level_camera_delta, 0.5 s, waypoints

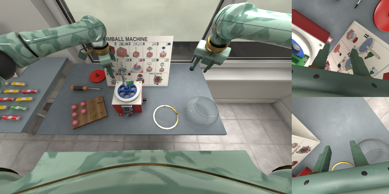R 262 333 358, 11 98 19, 87 0 -50, 42. L -197 395 396, -2 100 -1, -38 0 93, 46. Base. Head 0 60. Camera 557, 0 86 50, 100 0 0

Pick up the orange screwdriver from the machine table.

R500500500 L325580494499536504500 B500500500
